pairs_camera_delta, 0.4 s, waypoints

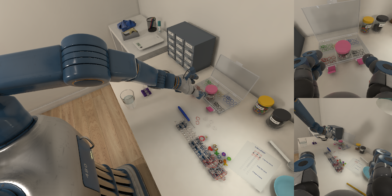R 191 247 241, 22 -71 66, 96 4 -28, 115, tips 0 -72 116, 15 70 117, -15 70 117. L 235 -53 669, 90 10 42, 22 72 -66, 79, tips 0 52 116, 15 -50 118, -15 -50 117. Camera 622, -15 -65 -75

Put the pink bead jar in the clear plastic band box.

R: position x=+0 y=+0 z=+0 rotation rx=+0.0 ry=+0.0 rz=+0.0 | L: position x=-19 y=-11 z=-19 rotation rx=-0.1 ry=+0.0 rz=-0.1 grip=+5 thumb thumb_x=+0 thumb_y=+3 thumb_z=+0 index index_x=+0 index_y=-2 index_z=+0 middle middle_x=+0 middle_y=-2 middle_z=+0
